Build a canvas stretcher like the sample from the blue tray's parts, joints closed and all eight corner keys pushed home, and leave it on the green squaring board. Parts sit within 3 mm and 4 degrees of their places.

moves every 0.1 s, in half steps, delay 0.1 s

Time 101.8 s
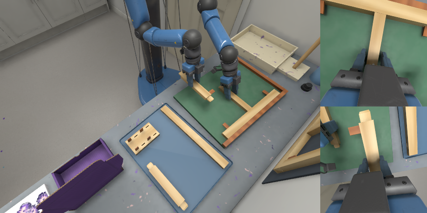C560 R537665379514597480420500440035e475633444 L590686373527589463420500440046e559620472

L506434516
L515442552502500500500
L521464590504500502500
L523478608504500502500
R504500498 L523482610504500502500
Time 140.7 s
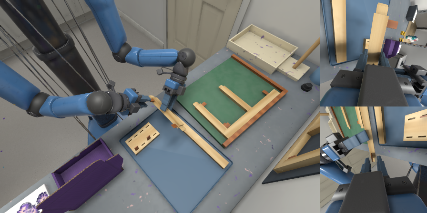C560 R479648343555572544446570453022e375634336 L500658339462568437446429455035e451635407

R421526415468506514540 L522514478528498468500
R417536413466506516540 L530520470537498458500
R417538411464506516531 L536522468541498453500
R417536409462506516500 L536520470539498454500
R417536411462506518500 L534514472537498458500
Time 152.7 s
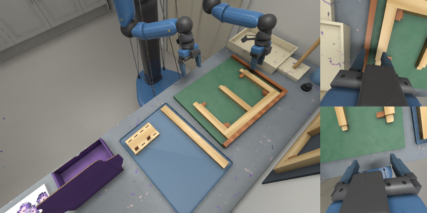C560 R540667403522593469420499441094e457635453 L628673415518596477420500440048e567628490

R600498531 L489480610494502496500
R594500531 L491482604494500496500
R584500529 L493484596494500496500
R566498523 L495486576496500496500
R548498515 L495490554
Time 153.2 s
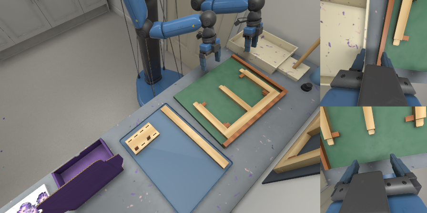C560 R566667411522593469419499441094e478633448 L626668444521593470419499441048e554634510

R526498508 L496496530
L498500510500500500500
hold
L500498498
hold
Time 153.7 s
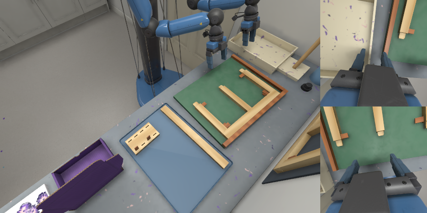C560 R573666413522593469420500440094e484631447 L625667452522593469419499441048e550635514

R500500500
B501498500
L500500500 B502492501
B504482502
B507472503
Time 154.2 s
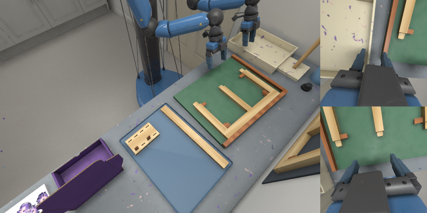C560 R572666412522593469420499440094e483631446 L625667450522593469420499441048e549635513

B509463504
B511456504
B513449505
B514444506
B515440507
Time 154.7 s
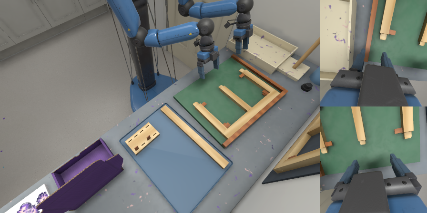C560 R558666395523593470421500439094e470631429 L610666434522593470421499439048e535635497

B516437507
B517435507
B516434507
B516436507
B516438507
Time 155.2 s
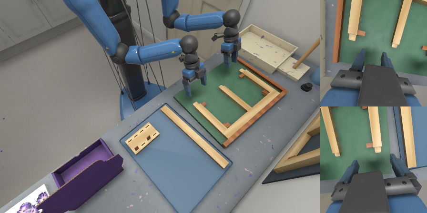C560 R536667365524593471423500437094e445631395 L586666406523593470422500437048e508635464

B515442506
B513447505
B511453505
B510460505
B508468504
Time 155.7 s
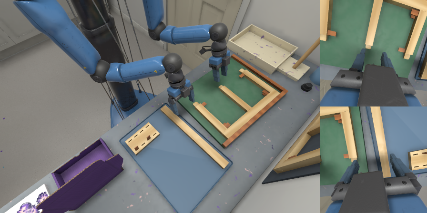C560 R521667345525593471424500435094e432631375 L571666387524593471424500435048e493635446

B506477502
B503486501
hold
hold
hold
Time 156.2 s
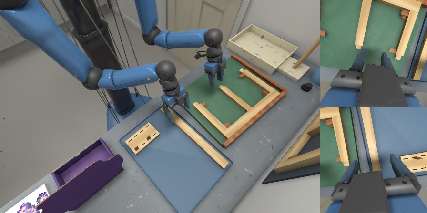C560 R516667338525593472424500435094e425631366 L566666380524593471424500435048e486635437

hold
hold
hold
hold
hold
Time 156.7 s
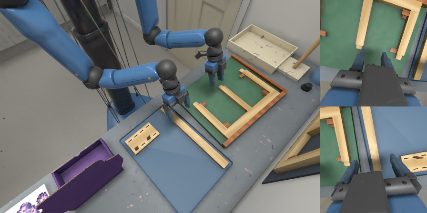C560 R517667338525593471424500435094e425631366 L566666380524593471424500435048e487635437

hold
hold
R520514478512500510460
R541528453524498520500
R551534443528498526500
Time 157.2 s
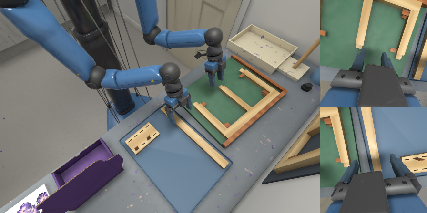C560 R520669336520595477424500435094e429630365 L566666381524593471424499435048e487635437

R551534443528498526500
R543526451524500522500
R532518464518500516500
R516510482510500510500
R504502494
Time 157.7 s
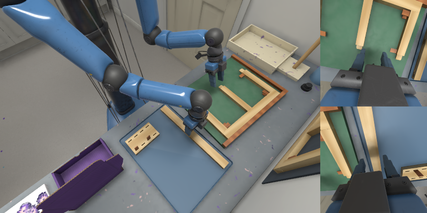C560 R531676322500600500425500434054e456613349 L567667380524593471424499435048e487635437

hold
R498500500500500498500
hold
R500502500
R500520500
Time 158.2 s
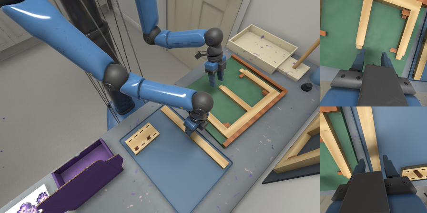C560 R531676322500600500425500434054e456613349 L566666380524593471424499435048e486635437

R500542500
R500550500500498500500
R500546500
R500536500
R498528500
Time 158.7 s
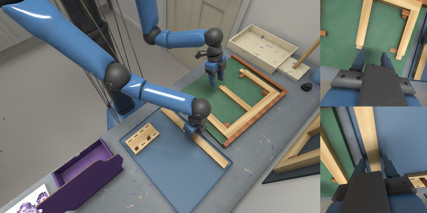C560 R531688322500600500426500433054e458611349 L567666380524593471424499435048e487635437

R498514500
R500504500
hold
hold
R500498500500500500460
R500500500500500500460
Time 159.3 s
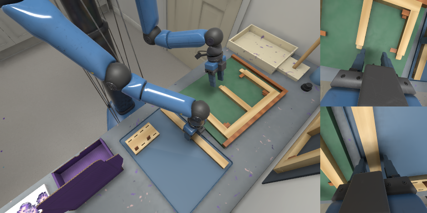C560 R531690322500600500426500433054e458611348 L566666380524593471424499435048e487635437

R500500500500500500460
R500498500500500500460
R498498500500500500490
R498498502500500500490
R500498500500500500490
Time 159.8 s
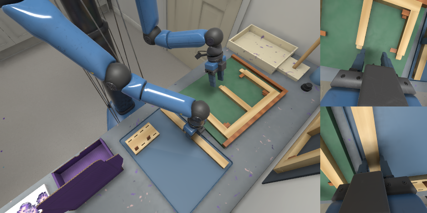C560 R531690322500600500426500433036e458611348 L567667380524593471424499435048e487635437

hold
hold
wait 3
R500462502 L498500502
R498426504 L498500502502498500500
R486408516 L498498502
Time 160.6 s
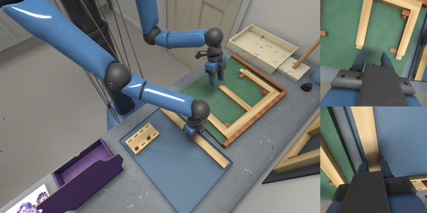C560 R531685322500600500426500433036e456613349 L566667381524593471424500435048e486635437

R470410532
R449438557502502502500
R433468577
R427482581500502502500
R433486577500502500500
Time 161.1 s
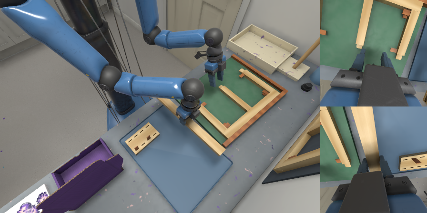C560 R521669334500600500425500434036e445622356 L566667381524593472425500434048e486635437

R445490563
R459492545
R478496524
hold
hold
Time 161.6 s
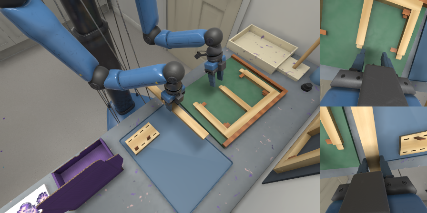C560 R509666348501600500424501435036e433629363 L566666381524593472425500434048e486635437

hold
hold
B497497500
B492491500
B486484499
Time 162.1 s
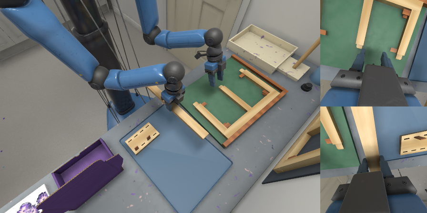C560 R509666348500600500424500434036e433629363 L566667381524593472425500434048e486635437

B480478499
B475473499
B471468499
B469465499
B466462499
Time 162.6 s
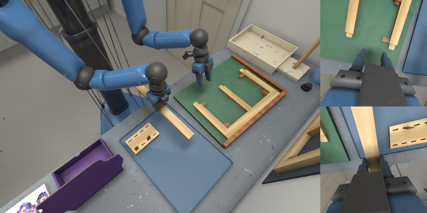C560 R491666348500600500424500435036e415629363 L549667381524593472424500435048e469635437

B464460499
B463460498
B464460498
B465461499
B467463499
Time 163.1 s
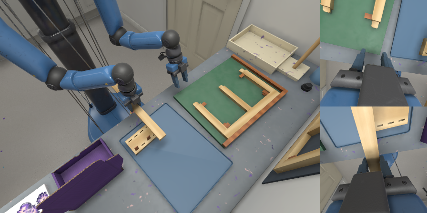C560 R461666349500600500424501435036e386629364 L519666381524593472424500435048e440635438

B469466499
B473470499
B477475499
B482480499
B488486500
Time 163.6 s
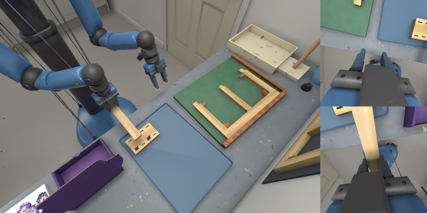C560 R437666349501600500424501435036e362629365 L494666381524593472424500435048e416635438

B494493500
hold
hold
hold
hold
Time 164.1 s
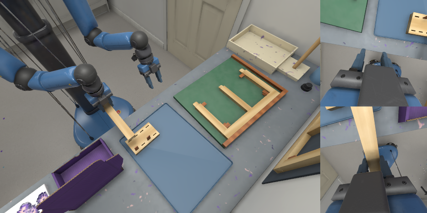C560 R432666349500600500424501436036e356629365 L490666381524593472424500435048e411635438

hold
hold
hold
hold
hold
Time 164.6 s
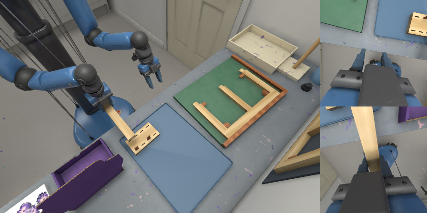C560 R432666349500600500424501436036e356629365 L489666381524593472424500435048e411635438

R474494484514500484500 L496502466506522500474
R446488467530500468500 L489502430512546500500
R425484455537500458500 L483502408516560500500
R417480451541500453500 L481502400518566498500
R419478453541500453500 L483502398518568498500
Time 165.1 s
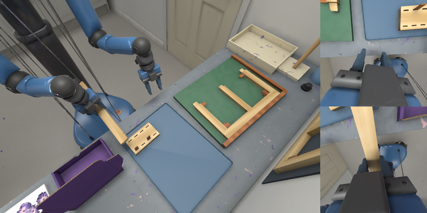C560 R420663342525594522428533439036e335634365 L487667366515595474406505466031e421633428

R429478457537500458500 L485502400518568500500
R446482467530500466500 L487502402518566500500
R460486477522500476500 L489504402518566500500
R478492486510500488500 L489504400518568500500
R492498494502500496500 L487502400518568500500
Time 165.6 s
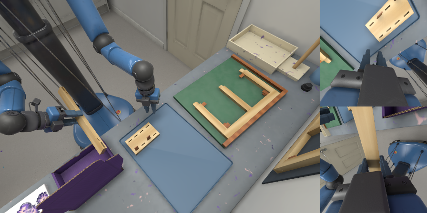C560 R404659333552572545445569453036e326635368 L483668341503599485403507524022e432626410

L487504406516564498500
L489510416514558498500
L493526444510540500500
L498538472506522500500
L498530492
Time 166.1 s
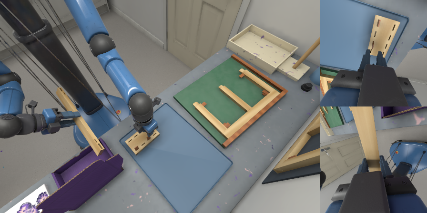C560 R403659332554571546446570454036e326635368 L480671317500600499431500572022e439609386

hold
R500498502
hold
hold
hold
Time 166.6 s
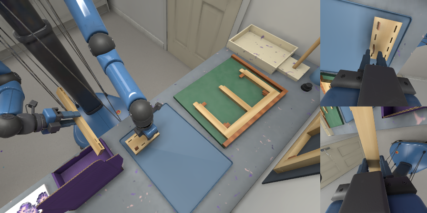C560 R404658332553571546446570454036e326635368 L480675316500600500433500574022e440607384

L498514496508500492500
L494530494514500484500
L494536496510502488500
L498532500504502494500
L500518502
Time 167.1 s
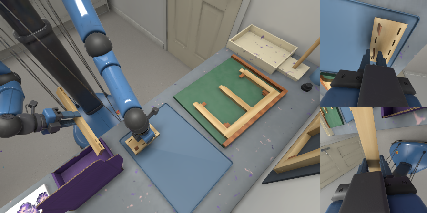C560 R403658332553571546446570454036e326635368 L479682315508599507434500575022e439603380

L502504500
L502500500
hold
hold
L498498500500500500478
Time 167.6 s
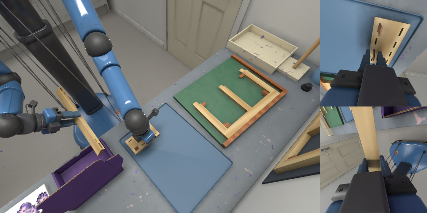C560 R404658332553571546446570454036e326635368 L480683315508599507434500575022e439602379

hold
hold
hold
hold
hold
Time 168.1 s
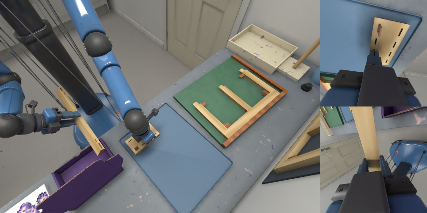C560 R404658332553571546446570454036e326635368 L479683315508599507434500575002e439602379

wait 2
L498480500500498500500
L496454498500496502500
L490428500500490506500
L482414504500480512500
L466428504498462522500
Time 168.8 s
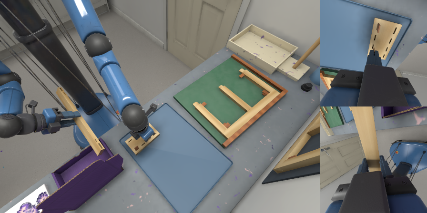C560 R404658332553571546446570454036e326635368 L478672315505600507429498571002e438605381

L450450503498446532500
L442462501498438538500
L442462499498438538500
L442462499496438538500
L444462499496438538500
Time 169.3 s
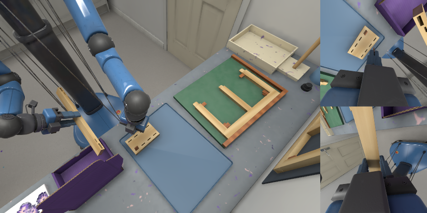C560 R404658332553571546446570454036e326635368 L464658315473596499408474528002e439607384

L444460497496438538500
L446460495496440538500
L448460495498440538500
L448460495498440538500
L450462493496442536500
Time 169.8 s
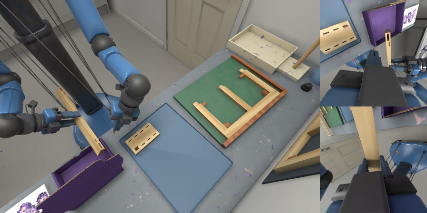C560 R404658332553571546446570454036e326635368 L448646314448580471424441473002e436618396

L452470493496446532500
L456492485498464522500
L464516478498482512500
L480516484500492504500
L494508494
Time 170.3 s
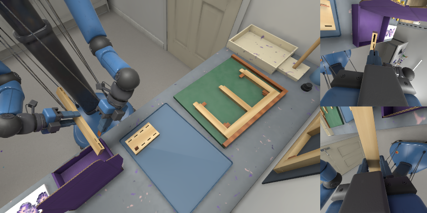C560 R403658332553571546446570454036e326635368 L438645311446570454446429455002e430624403

L500500498500500500500
hold
L498500502
L494506496
L490512490
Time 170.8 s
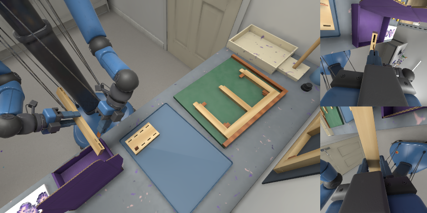C560 R404658332553571546446570454036e326635368 L437645311446570454446429455002e429624404

L490514490
L492512492
L494508496
L494506498
L494506496
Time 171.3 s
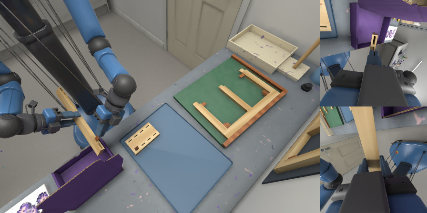C560 R404658332553571546446570454036e326635368 L435649308446570454446429455002e428624403

L494506496
R500500500500498498500 L496504496
R500500500498496498500 L496504496
R500498500496494496500 L496504496
R502498502496492496500 L494504496
